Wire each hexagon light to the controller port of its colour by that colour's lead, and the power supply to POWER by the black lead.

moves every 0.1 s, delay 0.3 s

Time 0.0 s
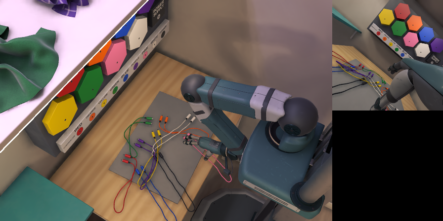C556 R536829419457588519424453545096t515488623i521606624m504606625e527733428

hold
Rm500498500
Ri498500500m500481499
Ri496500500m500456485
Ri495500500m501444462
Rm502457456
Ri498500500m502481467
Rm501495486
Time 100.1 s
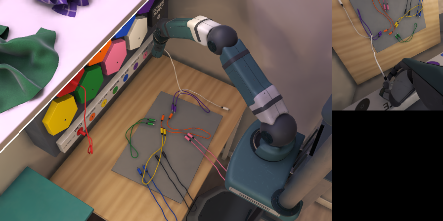C556 R493799540493559581471576442001t520536606i519557608m507545563e548701454

R495495501499497498500
R494496502
R493497503
R494497502500500500500
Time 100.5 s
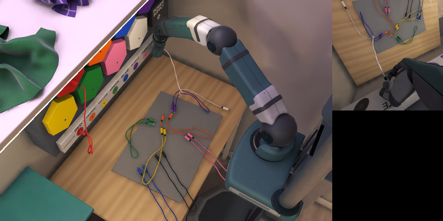C556 R493798540492560579476576440001t520535606i519557608m507545563e548702454

hold
hold
hold
hold
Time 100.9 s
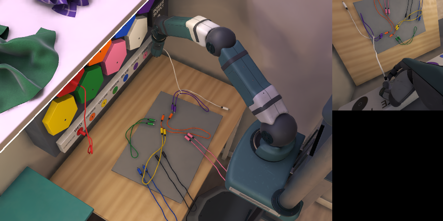C556 R492798541492561579477576439001t520535606i519557608m507545563e547704455

R498499501
R500500500t499514492i503485490
Rt500505498i501495497
Rt500499500i500501500
Rt500497500i499503500
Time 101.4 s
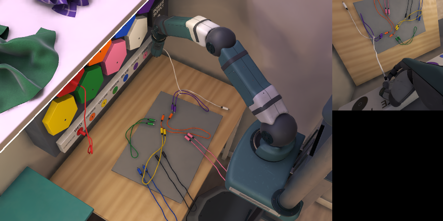C556 R492798541492561579477576439001t520535606i519557608m507545563e547704455

Rt500495500i499505500
Rt499491500i499509500m500499505
Rt498493500m500498507
Rt498497500i500504500m500498507
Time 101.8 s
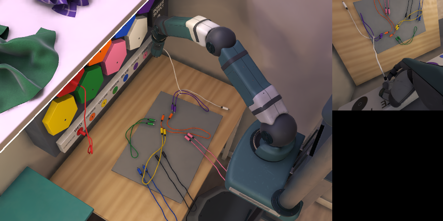C556 R491798541492561579477576439003t520534606i518559608m507545563e547704455

Rt498501500i500501500m500500506
Rm500500505
R501499499t499499500i499502500
R501497497
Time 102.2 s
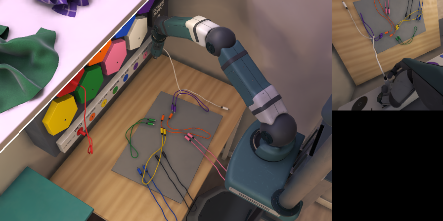C556 R491798541492561579477576439014t519526606i517567608m507544568e547704455

R501495495t499495500i499505500
R501492489
R503490485t499494500i499505500
R512492483t499489505i499510504
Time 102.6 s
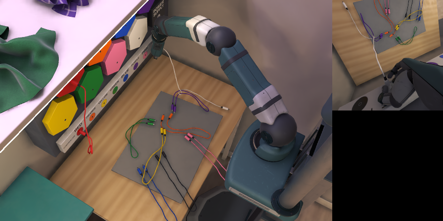C556 R492797540492561579477576439015t517526606i517568608m507543574e547703454

R525497482
R540499476500502500500i499506503
R552500469500504500500
R559500466499506500500
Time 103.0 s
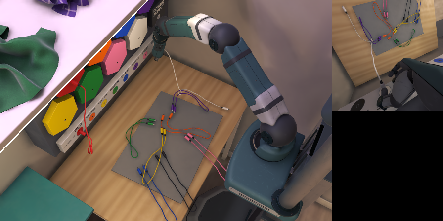C556 R493794536492561579476576439022t516521606i516573608m507543574e549696451

R559501464499507500500
R554506461500510502500
R545512459500513505500
R522520461501516508500
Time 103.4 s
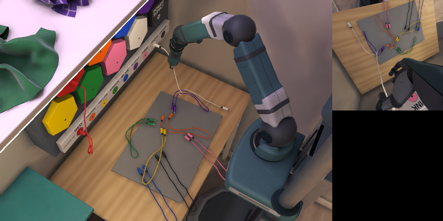C556 R515794523496560580473576441035t516512611i515581612m507543574e559681444

R499526465501517512500
R482530471500517514500
R474530474500517515500
R472530474499516516500
